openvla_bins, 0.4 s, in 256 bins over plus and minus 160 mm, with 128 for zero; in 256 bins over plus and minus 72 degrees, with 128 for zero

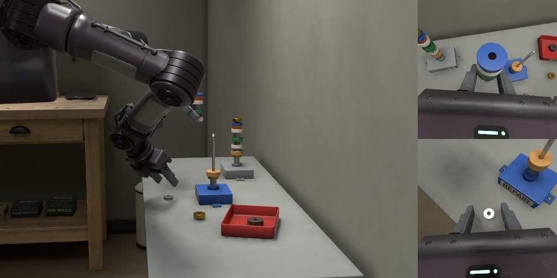R -117 111 1665, 43 60 68, 79 11 -60, 48. L -38 -69 1759, 69 72 1, -17 18 -97, 34. Base. Camera 467, 0 -98 -18

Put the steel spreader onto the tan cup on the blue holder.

129 131 129 128 128 128 112 128 128 128 128 128 128 0 128 128 128
